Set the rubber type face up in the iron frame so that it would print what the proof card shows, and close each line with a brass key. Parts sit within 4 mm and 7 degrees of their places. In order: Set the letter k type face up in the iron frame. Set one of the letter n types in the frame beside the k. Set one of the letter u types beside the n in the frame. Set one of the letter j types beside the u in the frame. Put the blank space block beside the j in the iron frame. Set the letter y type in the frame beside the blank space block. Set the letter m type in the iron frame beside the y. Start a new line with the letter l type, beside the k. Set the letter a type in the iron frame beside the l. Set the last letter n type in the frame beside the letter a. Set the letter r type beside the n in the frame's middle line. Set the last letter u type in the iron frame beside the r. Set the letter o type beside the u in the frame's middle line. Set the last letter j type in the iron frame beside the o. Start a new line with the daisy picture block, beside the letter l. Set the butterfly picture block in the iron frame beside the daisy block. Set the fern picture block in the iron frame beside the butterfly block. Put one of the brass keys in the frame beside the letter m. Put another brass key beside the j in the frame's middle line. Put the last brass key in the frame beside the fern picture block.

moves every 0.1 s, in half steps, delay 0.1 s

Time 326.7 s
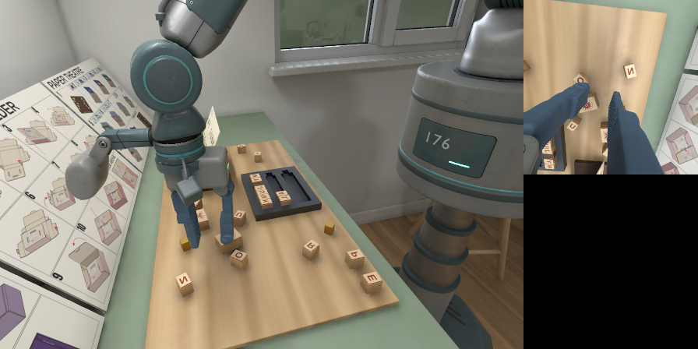C531 R464581330502600500401502516035e530454360

R467502460500594500500
R471504466501588502500
R480502476501570502500
R487502484500550500500
R494502491500526500500
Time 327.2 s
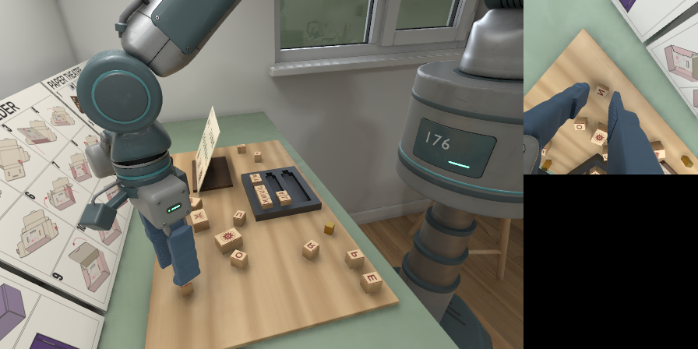C531 R457582322502600500437501578035e528464356

R499500498499508503500
R503498501
hold
hold
hold
hold
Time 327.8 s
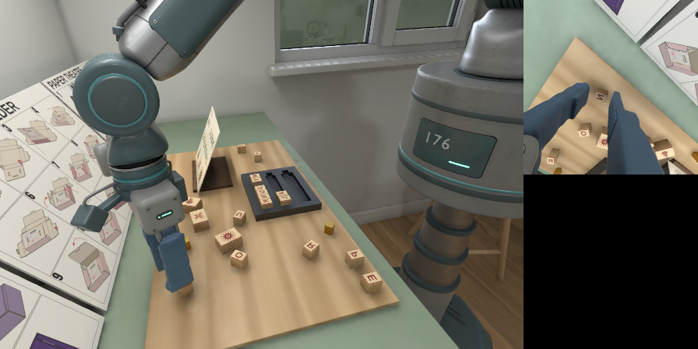C531 R456583322501600499440501580035e528464356

R502512499
R499528498
R501538497
R504536494500500500500
R509524494
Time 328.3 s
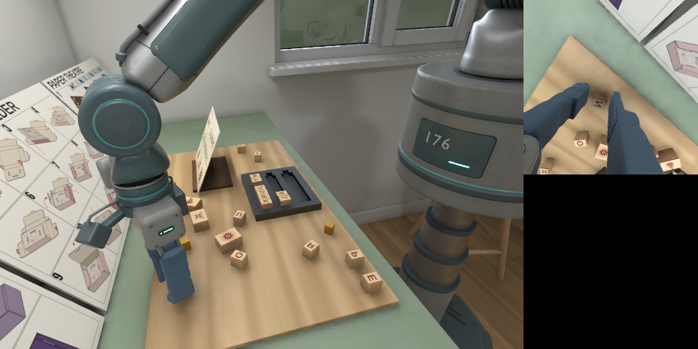C531 R456590321501600500440501580035e527471355

R507510495
hold
R504498499
R502496499500500500478
hold
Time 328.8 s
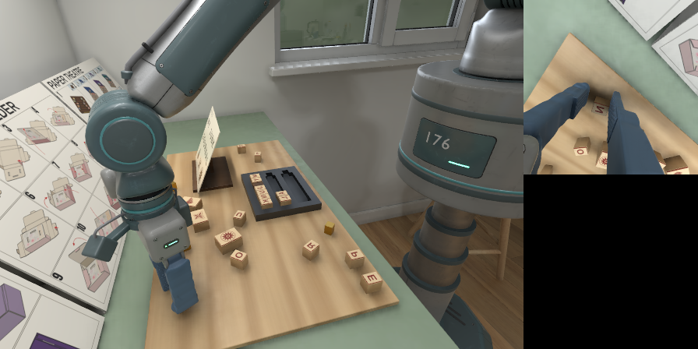C531 R457592320501600500440501580035e527472354

hold
hold
hold
hold
R503470501
R506446504500494500500
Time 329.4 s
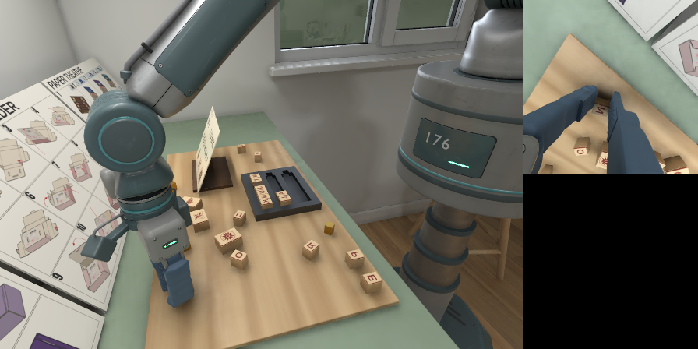C531 R457590320501600500440501580023e527471355

R515446516501462502500
R524466529503428501500
R531480539503410501500
R536486546501404502500
R538488552499400503500
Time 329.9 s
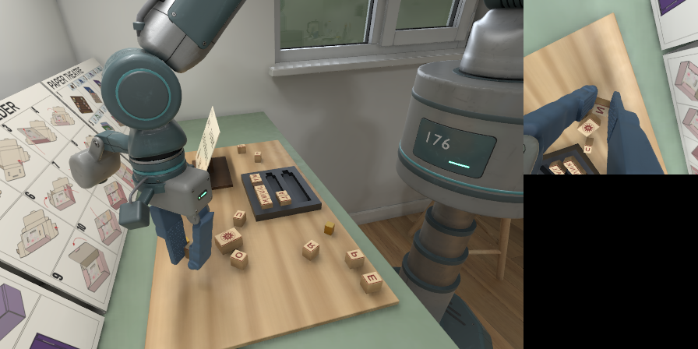C531 R463582328500600500404500527023e530455358

R540490553499400503500
R543494554499400503500
R543494554499400503500
R543494554499400503500
R542496556499400503500
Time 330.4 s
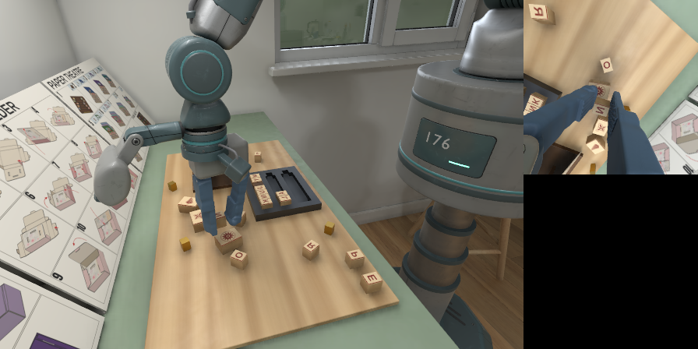C531 R474580343497600497422496437023e533442366

R544498556498400501500
R544498556498400501500
R544498556497398499500
R546500557497398499500
R546500557497400499500
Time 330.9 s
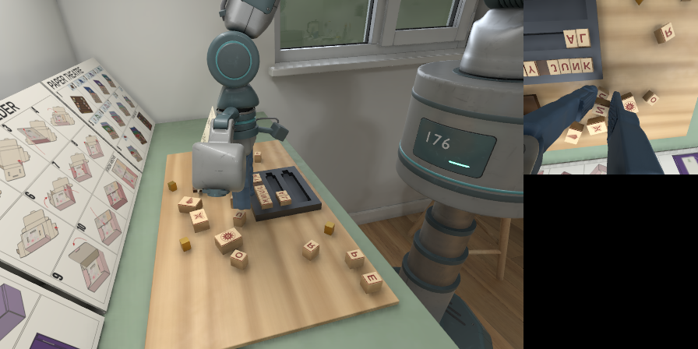C531 R485580358501600492507492401023e534435376

R546500555499400498500
R543500554499398498500
R543502554499398498500
R543502554499400498500
R542502552501400497500
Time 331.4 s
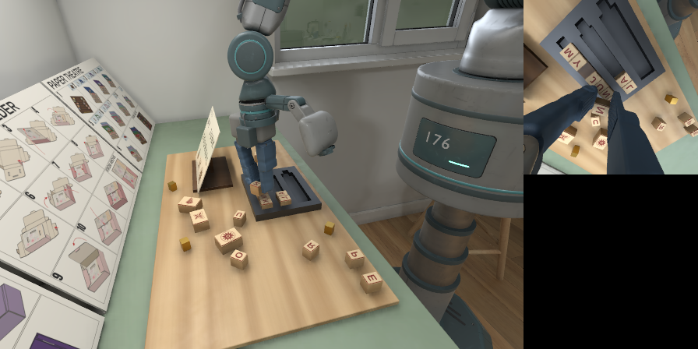C531 R496581373509599494585489448023e534432384

R538502547501404497500
R532502541501410497500
R523502530501428497500
R516502519501450497500
R510502509502474499500
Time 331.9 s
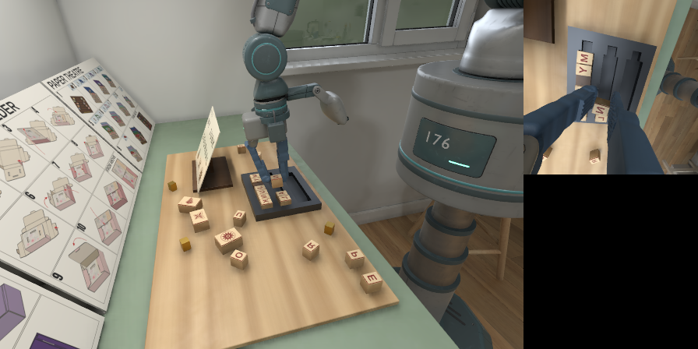C531 R503583383513599501597487519023e534431387

R506502504
hold
hold
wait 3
R502510499500494500500
R501522502500492500500
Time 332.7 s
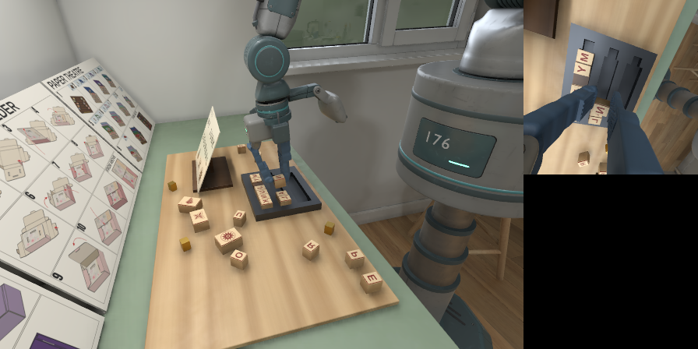C531 R504583384513599503596487523023e534432387

R500522500
R501512497
R499504496
R498502494
R499504492499498507500
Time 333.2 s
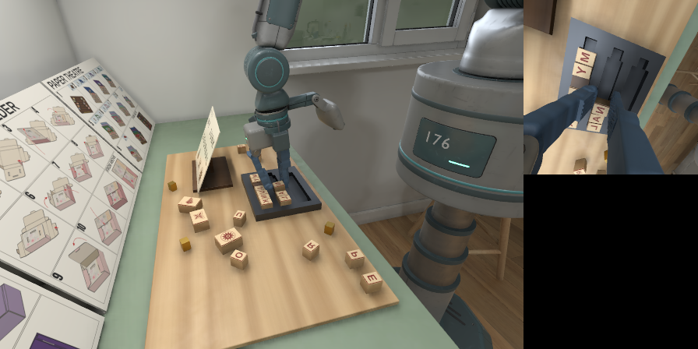C531 R503587383512599503596487526023e532435386

R503504490496498512500
R507504491497500514500
R508502493497500514500
R507500495
hold
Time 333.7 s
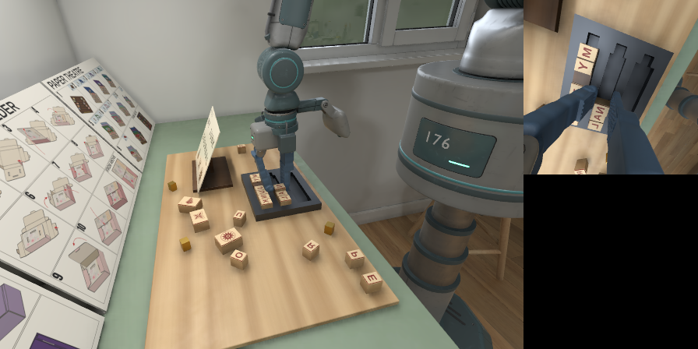C531 R504589382501600500597499526023e533433386

hold
R506496500500500500510
R507496501500500500505
hold
hold
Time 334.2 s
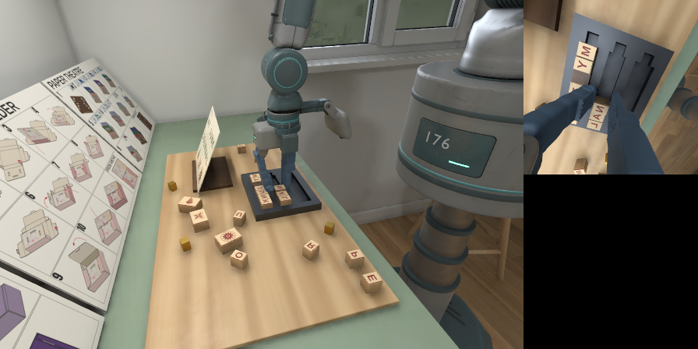C531 R505588382501600500597499526032e533432386

R502500499
hold
hold
hold
R507476495500498500500
R509454486500494500506
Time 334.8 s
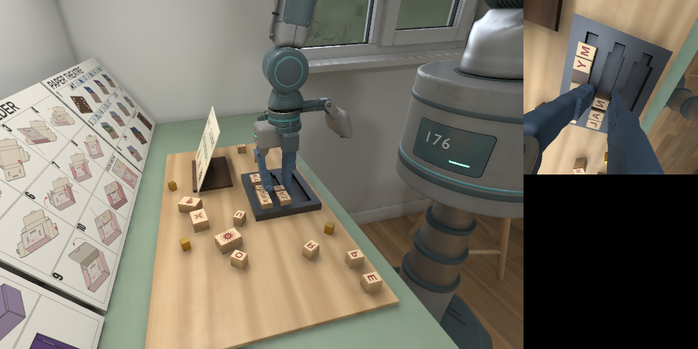C531 R505587382501600500596499527028e534431386

R515454451500482500500
R522470416500472500500
R524486393500466500500
R526494388500464500500
R525502391498466501500
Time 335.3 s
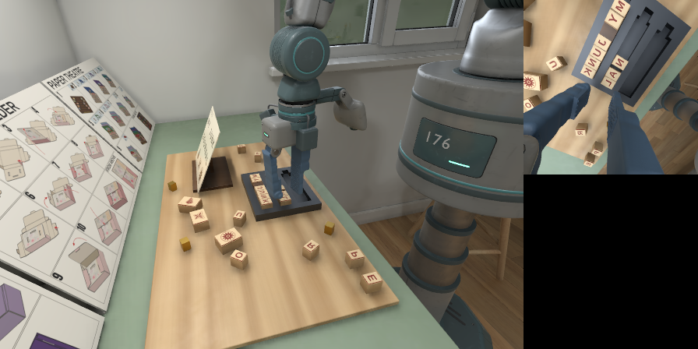C531 R510580360501600501587499550034e542426371

R524504398498468501500
R519508419497472499500
R514510443497480499500
R508506471498488501500
R503502490
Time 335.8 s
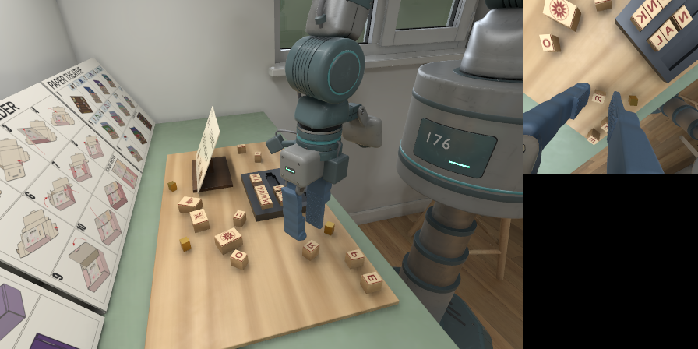C531 R514582341501600500573499568034e545429358

hold
hold
R503498501
R503498501
hold
hold
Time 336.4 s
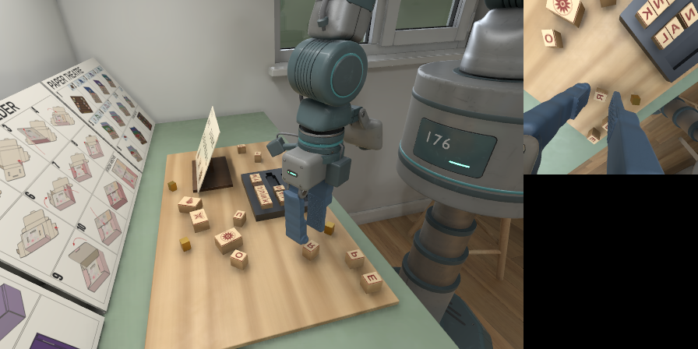C531 R514583341500600500573500568034e545429358

hold
R501512502500504500500
R500528500500506500500
R497536499
R497534497
R499524498
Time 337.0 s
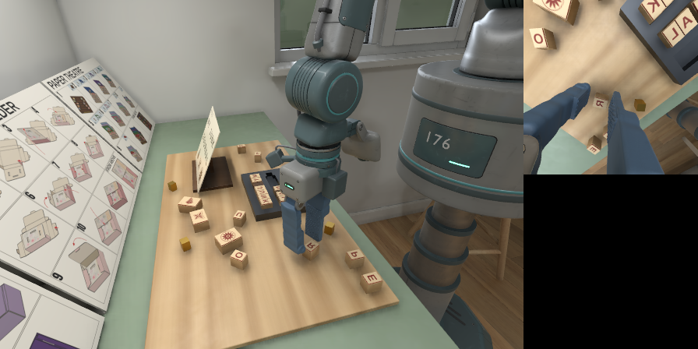C531 R513590340501600500575499566034e541435356

R497510497
hold
R500498500
R503498501500500500480
hold
hold
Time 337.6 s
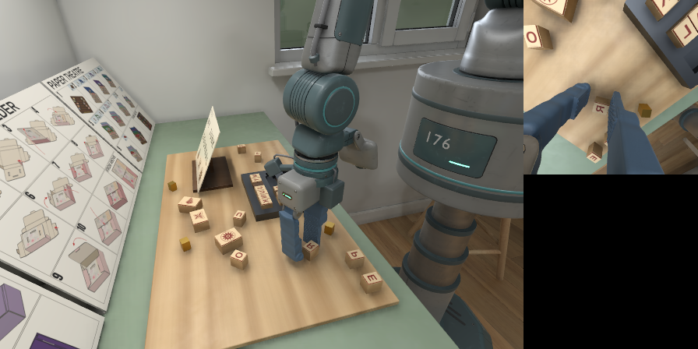C531 R513592340501600500575499566034e541437356

hold
hold
hold
hold
hold
R502474499
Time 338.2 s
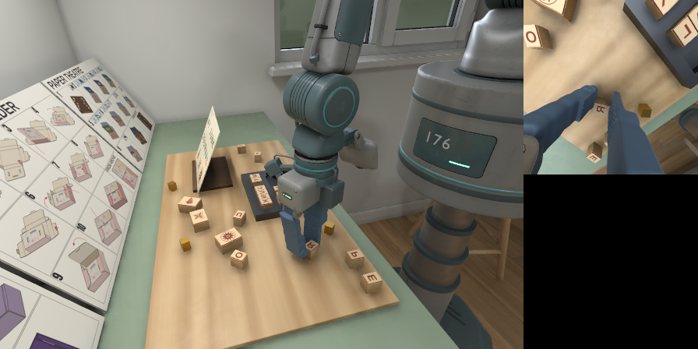C531 R513592340501600500575499566023e541437356

R500452504499502498500
R496444534501512497500
R488452567504522494500
R483470593504526494500
R480486605504528494500
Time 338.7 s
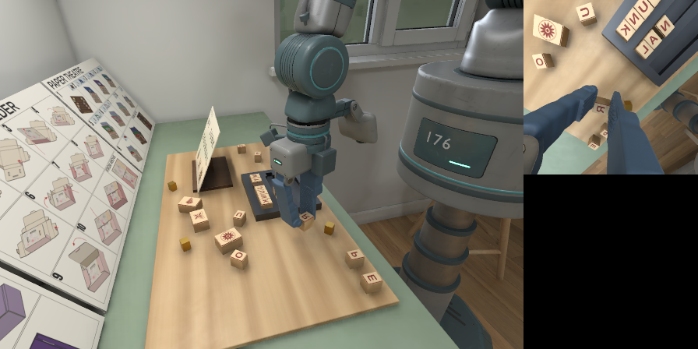C531 R510580352504600501583496555023e542428366

R479496610506530493500
R481500609506528493500
R481504604506528493500
R483506597504526494500
R487508576505522496500
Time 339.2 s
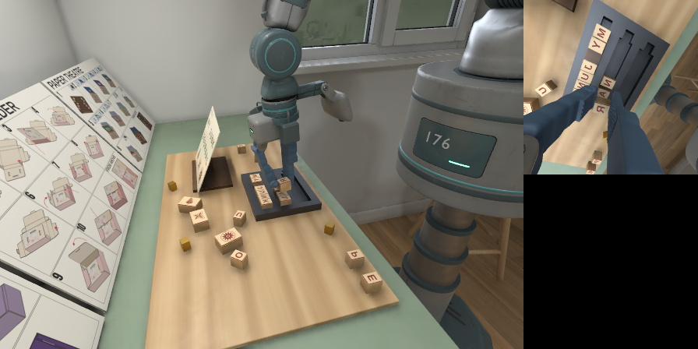C531 R504581380511599502594489531023e536429385

R491508553503518497500
R498506527
R501504508502504499500
hold
hold
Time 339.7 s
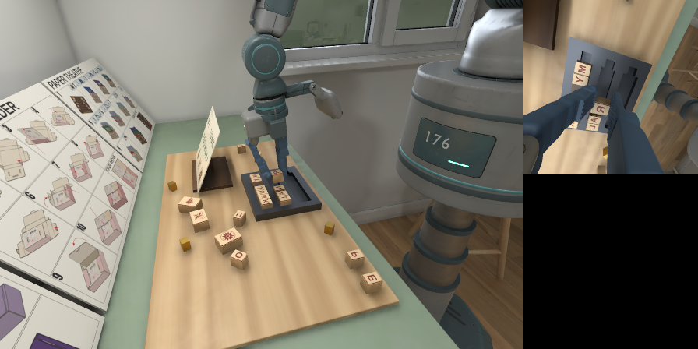C531 R503583388514599503596486523023e534431390

hold
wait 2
R501510502
R501522502
R503522501
R502512499
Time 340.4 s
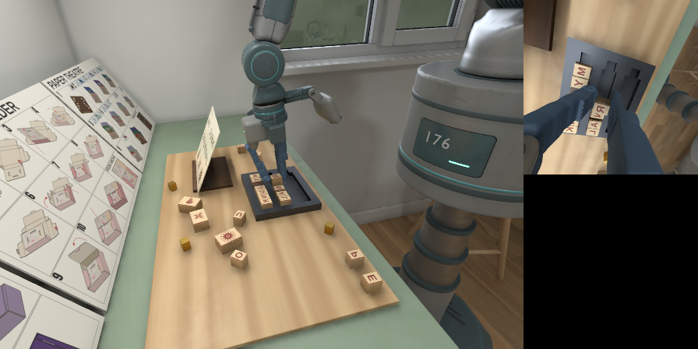C531 R503587388514599503596486523023e532434390

R500504496
R497502493499500503500
R500502489499500507500
R504504490496498512500
R506504489495498515500
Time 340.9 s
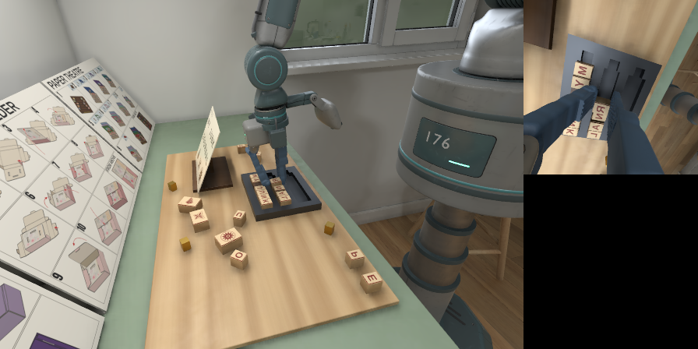C531 R502588387508600501597492523023e532434389

R508502493497500514500
R507500497499500509500
R504498499
hold
hold
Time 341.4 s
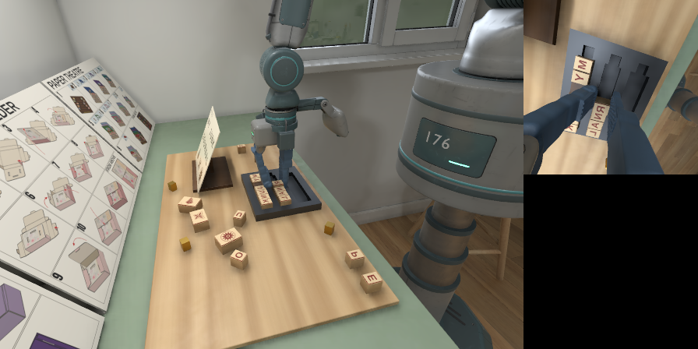C531 R503589386501600500597499523023e533433389

R504496500500500500510
R507496501500500500505
hold
hold
hold
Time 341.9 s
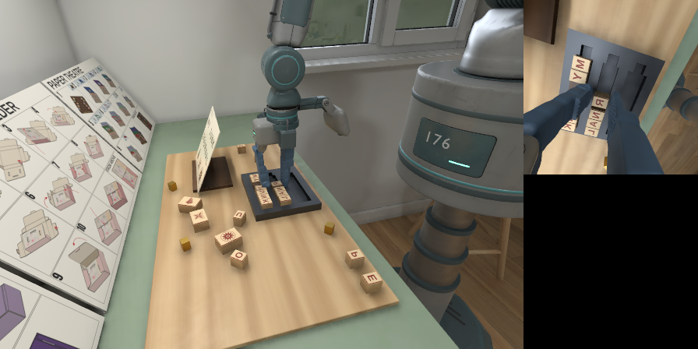C531 R504588386501600500597499523028e533433389

hold
hold
hold
R504476499
R500456496498492501503
R478454477499468503500
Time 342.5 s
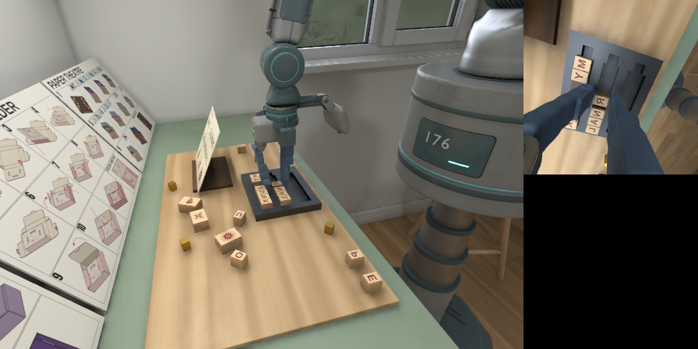C531 R503584386501600500597499526029e535429389

R454468456500442500500
R437482439502428499500
R430494433500424500500
R431502435498426501500
R438506441499432503500
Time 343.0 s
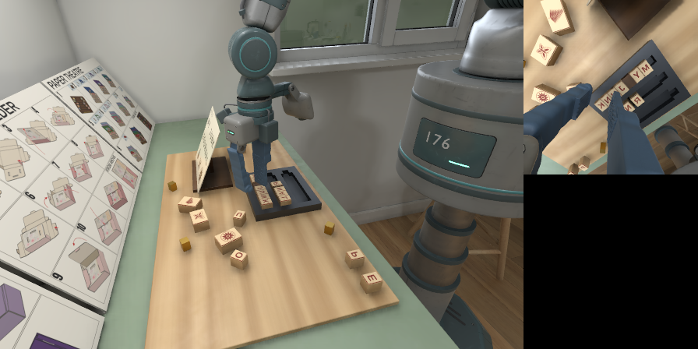C531 R487580370502600500562499578031e534433381

R454506456499446503500
R473506470499460503500
R488504486499480503500
R499502496
R502500499500500500500
